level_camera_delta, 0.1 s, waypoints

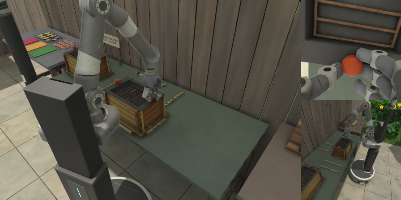R -24 776 1073, -1 100 0, 60 0 80, 25, tips 0 -23 176, 30 17 176, 0 25 178, -30 16 176. Base. Camera 1016, -2 59 80, 100 4 0

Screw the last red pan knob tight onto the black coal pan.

R496501499500575500485t500511497i500500500m500486496r500499499 B500500500
